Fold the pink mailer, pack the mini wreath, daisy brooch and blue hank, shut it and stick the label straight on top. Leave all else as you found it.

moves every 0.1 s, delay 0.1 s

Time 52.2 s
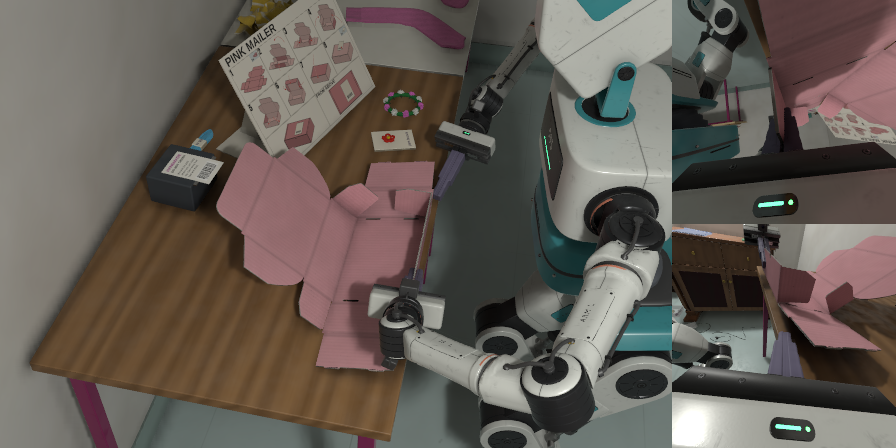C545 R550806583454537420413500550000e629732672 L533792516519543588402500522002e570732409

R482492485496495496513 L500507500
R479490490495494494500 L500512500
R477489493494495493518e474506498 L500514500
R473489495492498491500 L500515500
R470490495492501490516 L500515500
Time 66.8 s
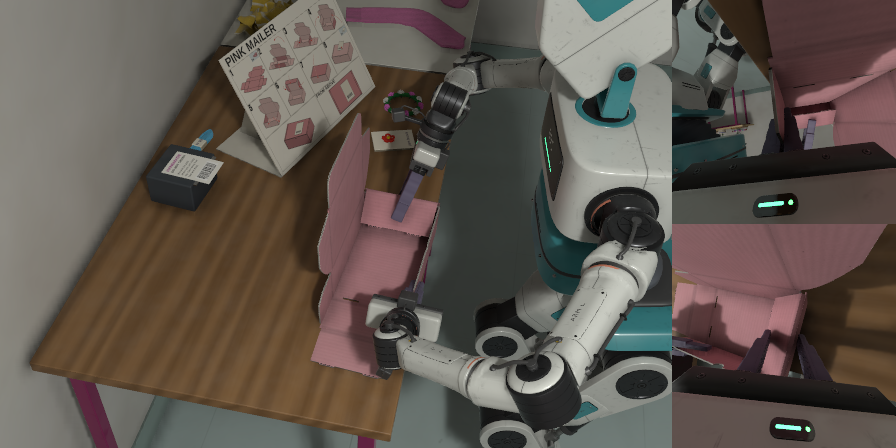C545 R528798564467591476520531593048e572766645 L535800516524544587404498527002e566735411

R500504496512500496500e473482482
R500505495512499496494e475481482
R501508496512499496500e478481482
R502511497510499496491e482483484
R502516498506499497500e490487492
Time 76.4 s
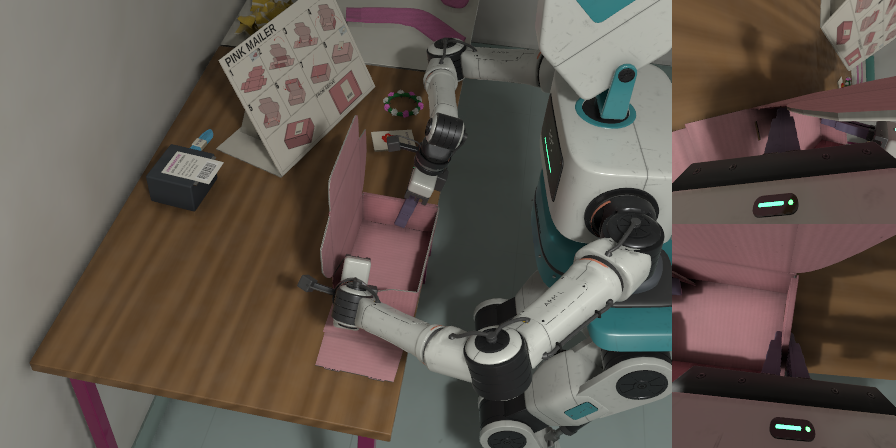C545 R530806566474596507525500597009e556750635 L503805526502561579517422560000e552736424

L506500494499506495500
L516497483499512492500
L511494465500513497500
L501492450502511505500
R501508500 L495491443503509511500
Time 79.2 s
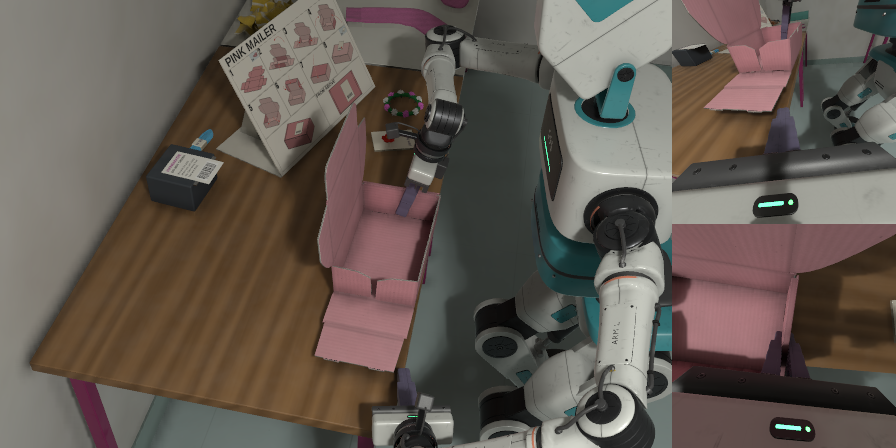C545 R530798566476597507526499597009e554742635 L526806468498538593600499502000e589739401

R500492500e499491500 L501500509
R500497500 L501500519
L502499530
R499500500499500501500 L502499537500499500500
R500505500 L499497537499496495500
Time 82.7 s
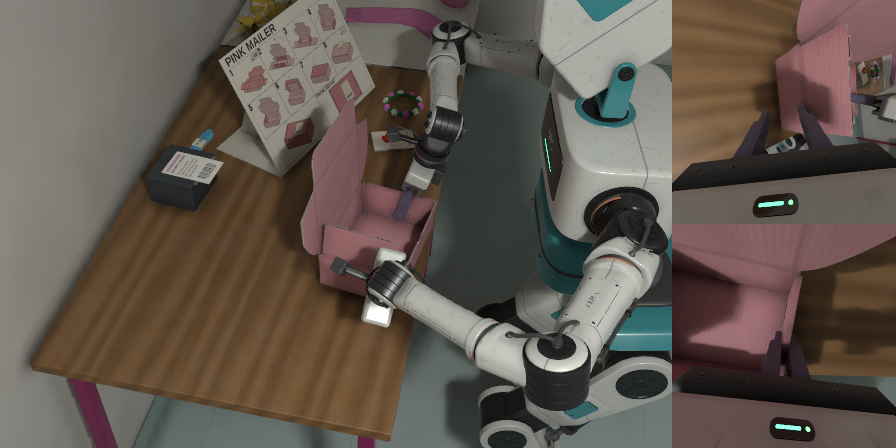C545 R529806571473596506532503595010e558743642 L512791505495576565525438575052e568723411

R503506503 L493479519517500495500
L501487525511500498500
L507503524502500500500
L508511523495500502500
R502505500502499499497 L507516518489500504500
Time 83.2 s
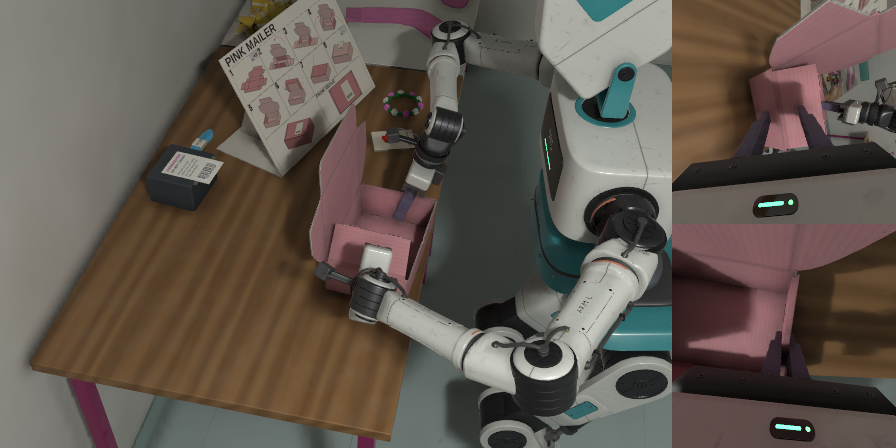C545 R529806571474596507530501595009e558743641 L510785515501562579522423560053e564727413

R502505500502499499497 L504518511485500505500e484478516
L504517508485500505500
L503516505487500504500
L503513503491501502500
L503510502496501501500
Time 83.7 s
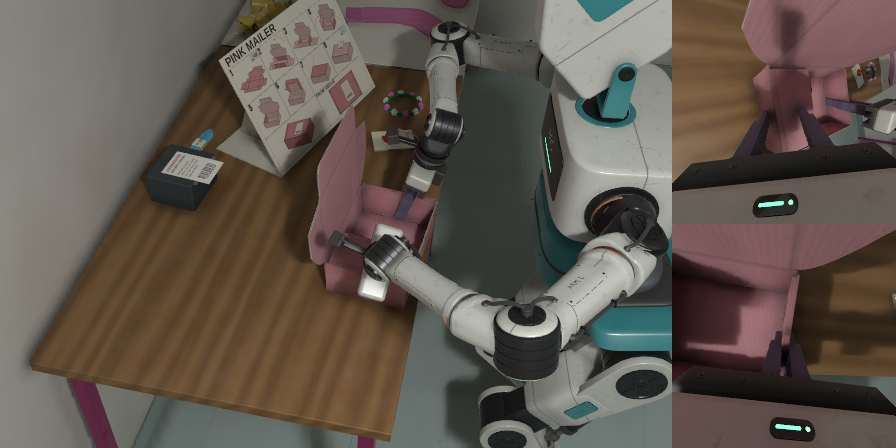C545 R530806572474596509530499595009e557743640 L511792519493579561528443577054e558716420

hold
hold
L502505502
hold
hold
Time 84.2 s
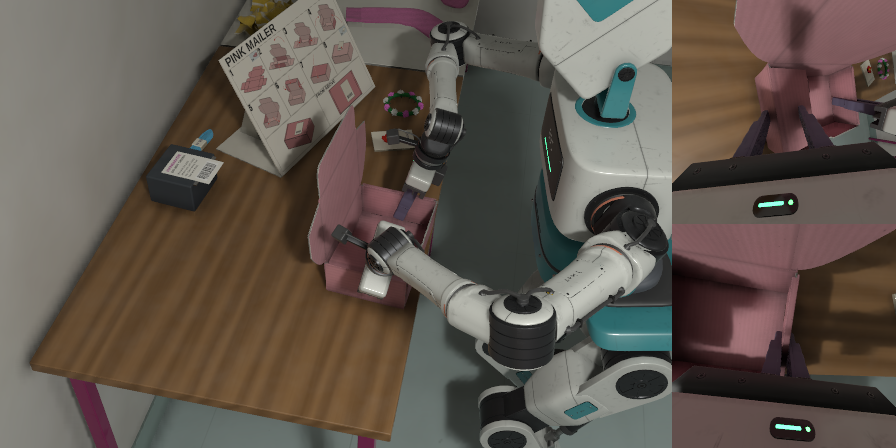C545 R530806572474596509530499595009e557743640 L512793519492581558529447579053e557715421

L502503500499500499504
L502501498498499499508
L501499496498498500500
L500499495499498500500
R500505498499500499497 L500500496499499500500
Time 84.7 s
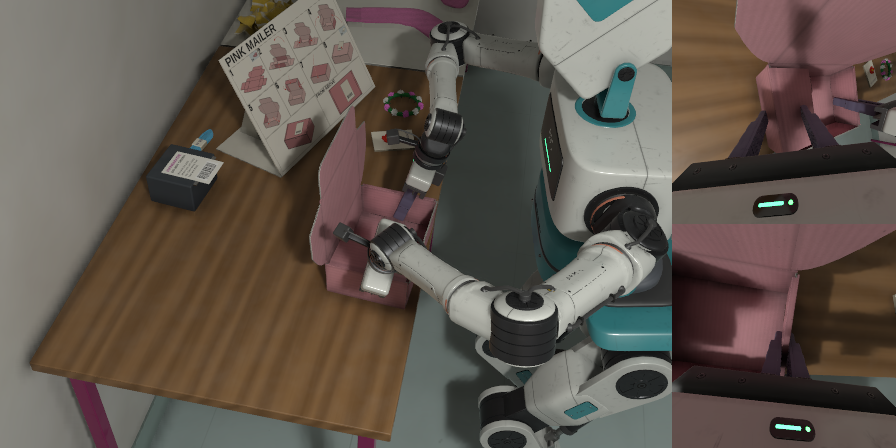C545 R530806572474596509530499595009e557743640 L512792518490583556528449581062e557713421

R500505498499500499497
R501505499
R501505499500500499497
R501505499500500499497
hold
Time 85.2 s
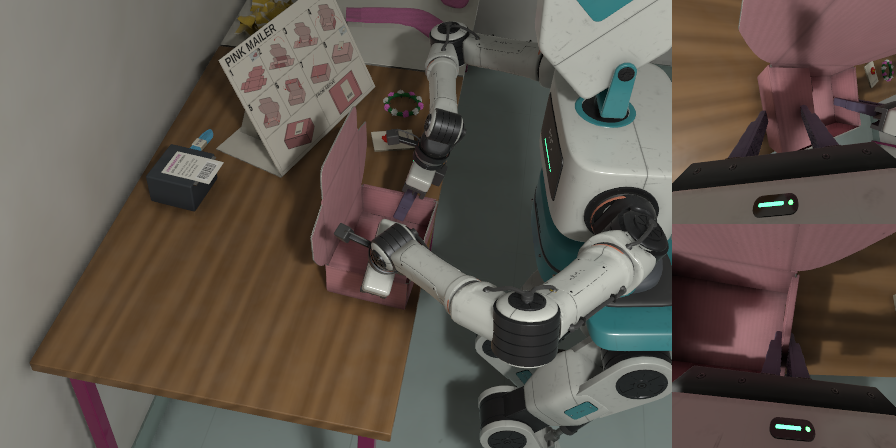C545 R530806571474596509530499595009e557743640 L512792518490583555527449582062e558713421

R500505499499500499497
R500505499499500499497
R500505499500500499497
R501505499500500499497
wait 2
R501505499499500499497 L500503501497500501500
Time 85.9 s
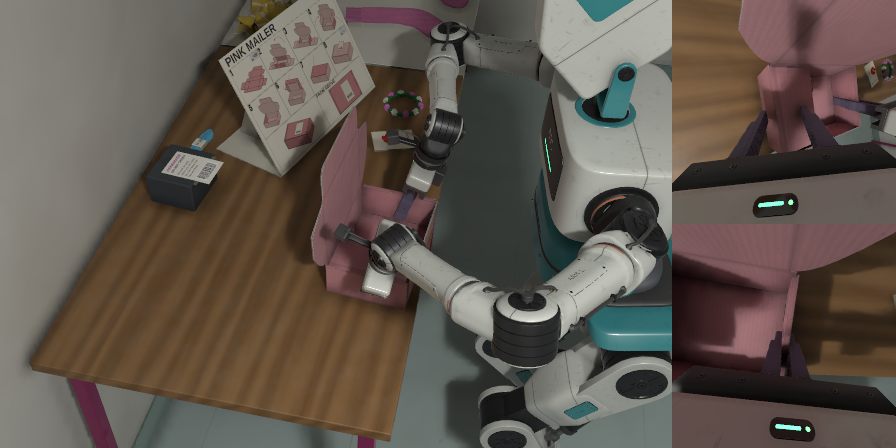C545 R530806571474596509530499595009e557743640 L512792518490583555527449582062e558713421

R501505499500499499497 L501506501494500502492
L501507501491500503500
L501508500490500503487
L502508501490500503500e490491515
L502509501490500503494e489495515
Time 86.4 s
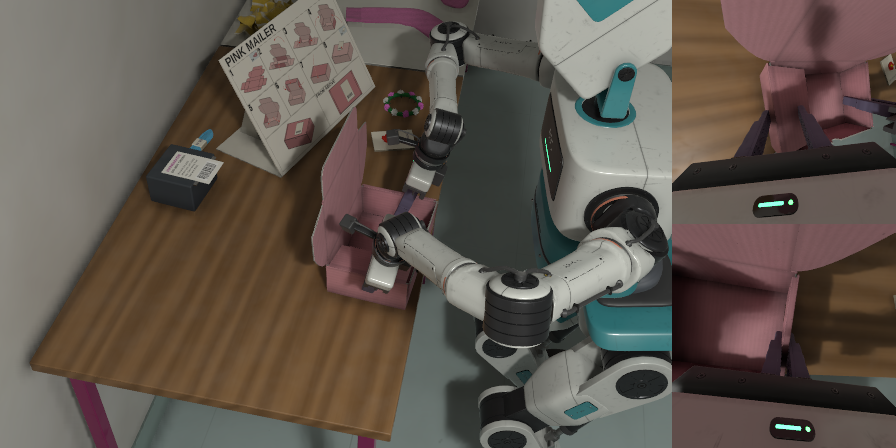C545 R530806571474596509530499596009e557743640 L513795518486588545529460587049e555708426

L501509501489500503496
L502510502489500503495
L501511501489500503500
L501511501489500503490e488495524
L500510499488500503491e488497525
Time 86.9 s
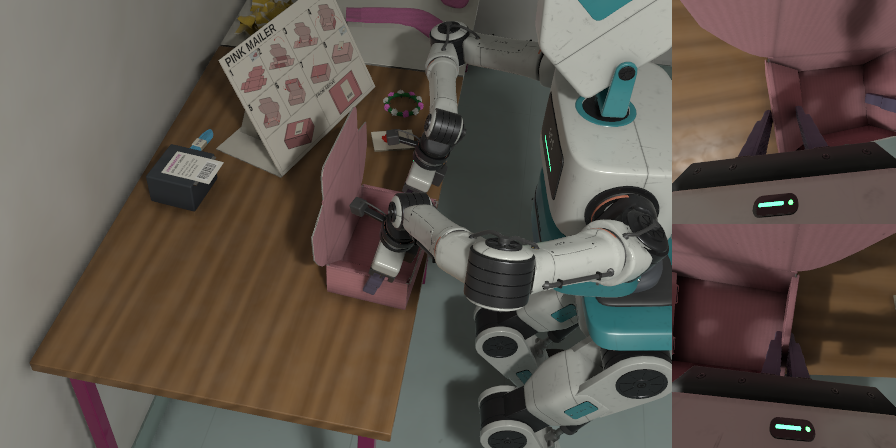C545 R530806571474596509530499596009e557743640 L513798518480595526530481593045e549702437

L501512502489501503492
L500517501493500502500
L500518499497500500472e492511506
R501505499499500499497 L499512497e496512497
L499506498
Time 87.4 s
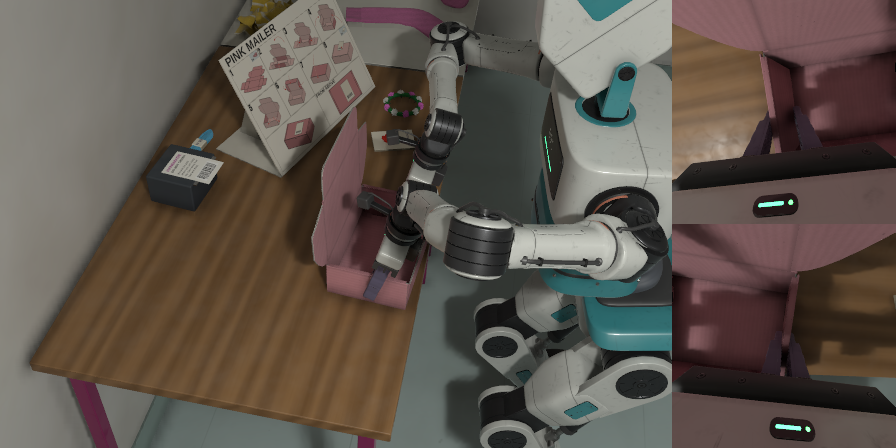C545 R530806571474596509530499596009e557743640 L513804516474596508530500595029e543702447

L499506499
R500505499 L500505500
R500505498 L501504503
L501503502
L501502502501501499497
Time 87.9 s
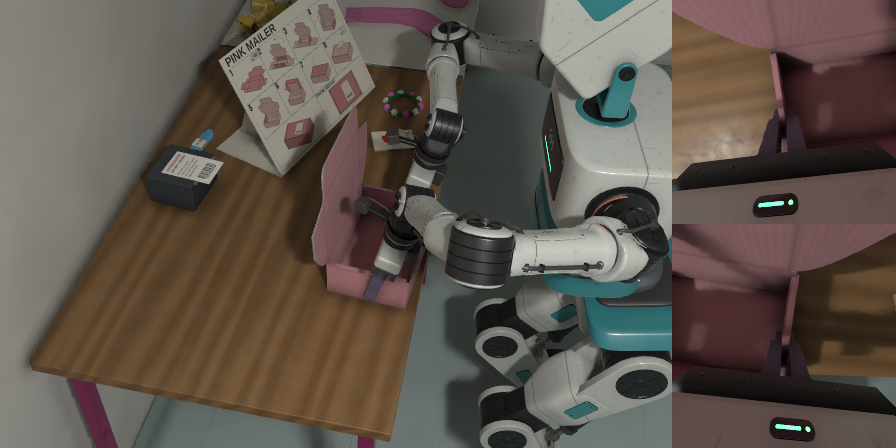C545 R530806572474596509530499595009e557743640 L512804514474596508530500595008e544703445

L501501502
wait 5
L501505503
L501510503
L501515503
L501519503e495514499
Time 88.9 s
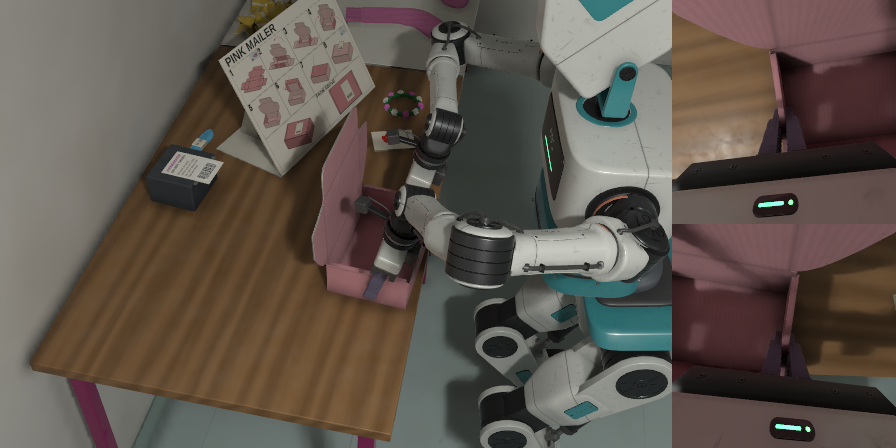C545 R530806572474596509530499595009e557743640 L512804514474596508530500595008e544703445

L501522503e494520498
L501523503e494520498
L501523502
hold
hold
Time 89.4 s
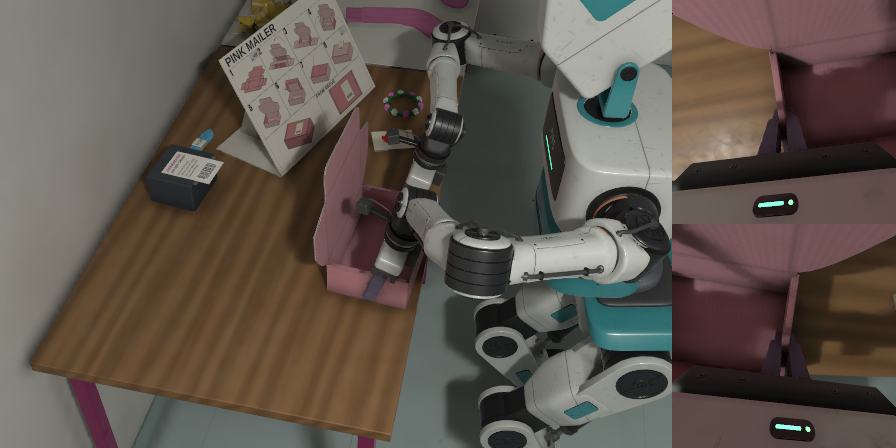C545 R530806572474596509530499595009e557743640 L512805514473596508530501595009e543706444

hold
hold
R500500498 L502508502
R500495498 L501495502
R500487499 L501486502
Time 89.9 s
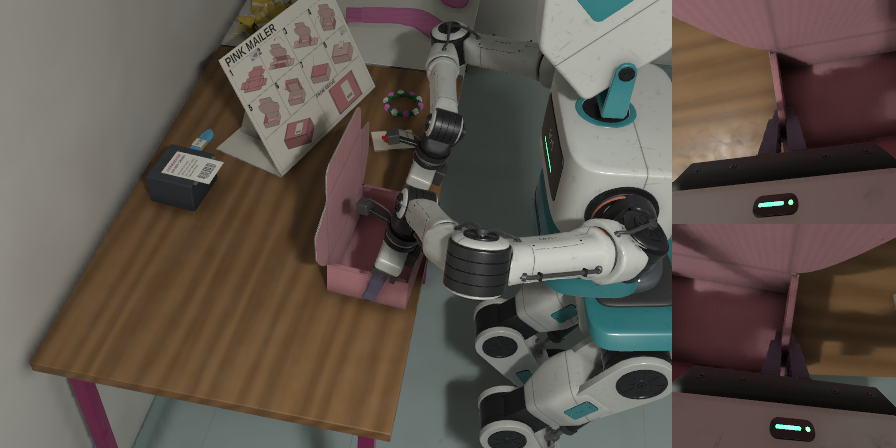C545 R530806572475596509530499595009e557743640 L512805514473596508530500595009e543706443

R499481499 L501479502
R500483499 L501482502
R499488499 L501487502
R499494499 L501493502
hold
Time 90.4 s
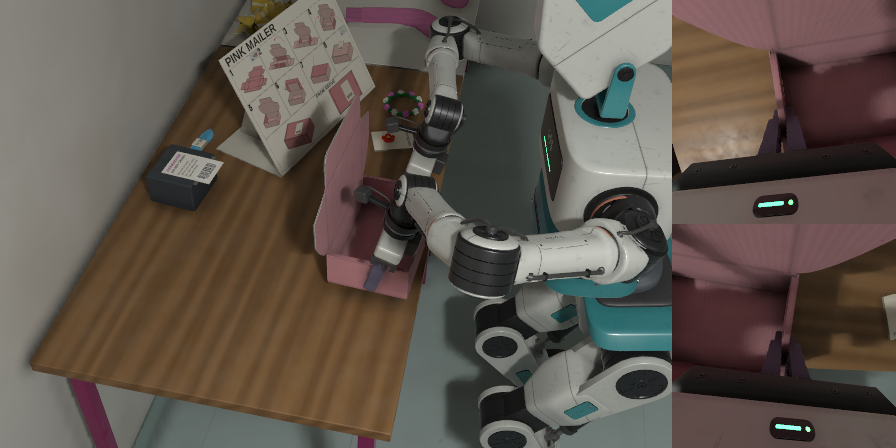C545 R530799571476597508530500595009e557739640 L512797514475596508530500595009e546703442

R499499500
hold
B501500501
B507500510
R499500499 B519501525
B533501541
R497501498501499501500 L499501501 B543502554
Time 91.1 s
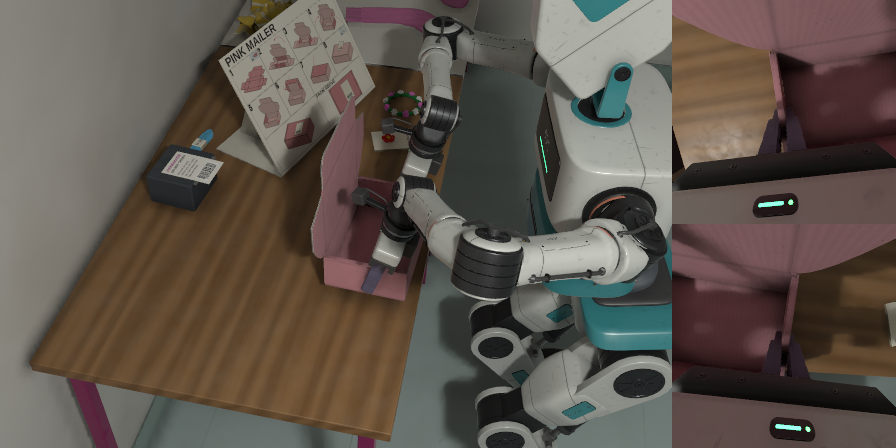C545 R525798568475597507526500596009e549739638 L509797510474596507527500596009e545703439

R498500498 L500500501 B549503562
B551503564
B548502561
B541502553
B531502541
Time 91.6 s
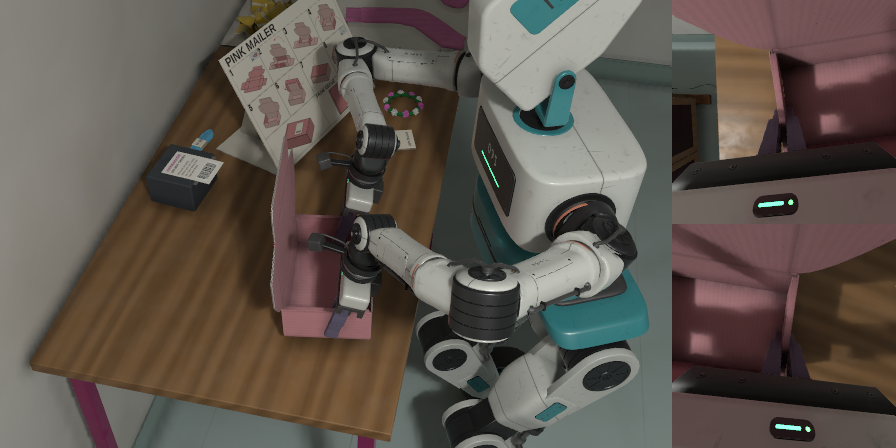C545 R493798543474597502503499600009e501739616 L491797483473596501504500600009e543703421

B519501525
R500499500
R500499501 L500498504
L500498504
R500500499500500501500
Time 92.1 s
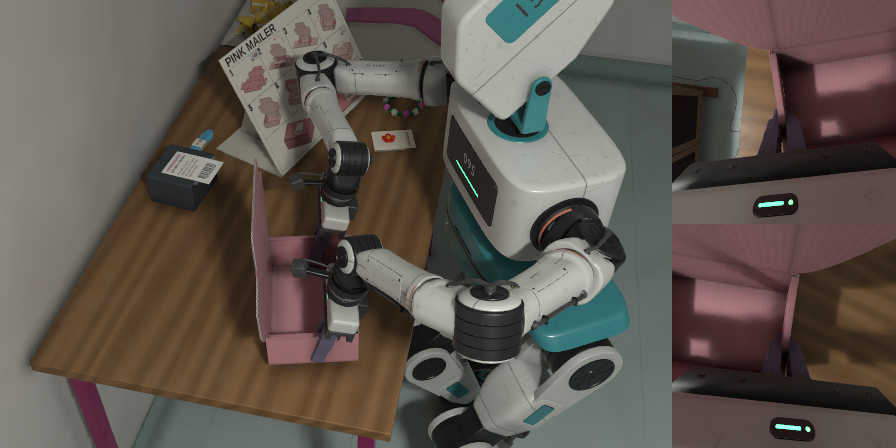C545 R484798532474597499495499600009e486739606 L487797472473596499496500600009e544703415

hold
hold
R493500498500497501500 L500499502501498500500
R486501496500494501500 L499500501501495500500
R479505495500491501500 L498504500501492499500
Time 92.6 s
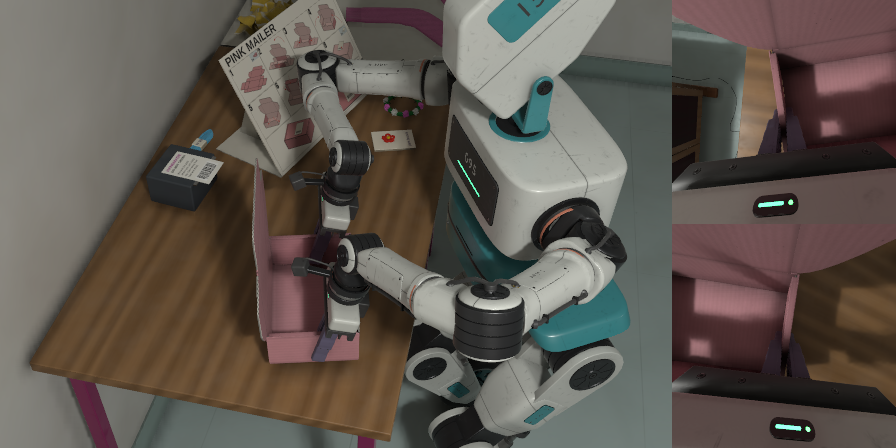C545 R483798532474597499494499600009e486739606 L487797472473596498494500600009e543703416

R474509493500489501500 L497509500501490499500
R473512492500488501500 L497513500501489500500
R476514493500490502500 L498514500501491500500
R485513495500494502500 L498512501501495500500
R492509497500497501523 L499508502501498500523
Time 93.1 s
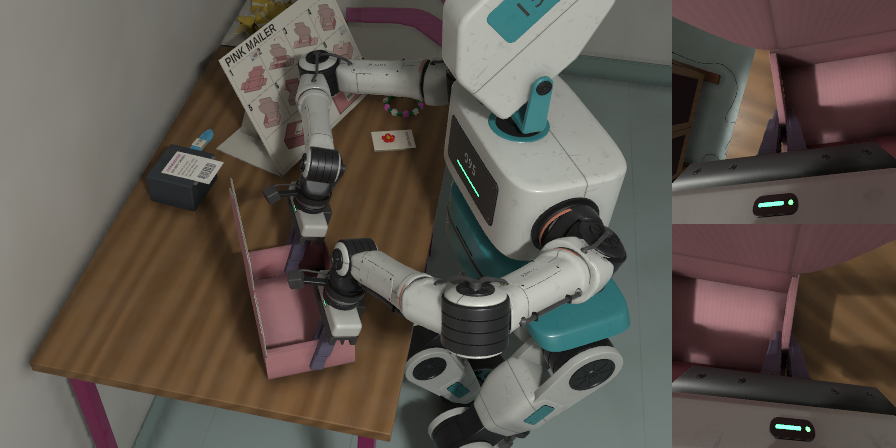C545 R471804529475597494475499597009e487741608 L485803471474596493476500597009e540705418

R497504498 L500504502
hold
R500502500
R500499501 L500499500
R502491501 L501495500
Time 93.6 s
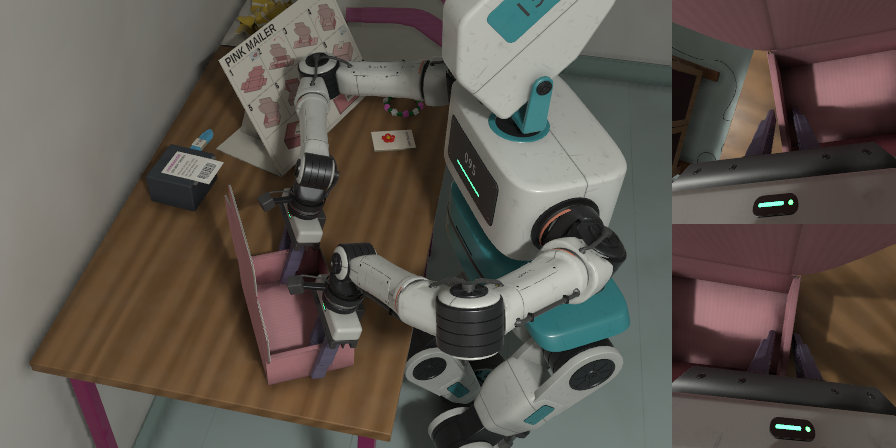C545 R469806528474596493472499596032e487742608 L485805471474596493474499596032e538707419

R505481501 L503489501
R509467502 L506479501
R512455506 L508470501e512482498
R512456520501503499500 L510464500
R510464537501506499500 L512462497500500500504
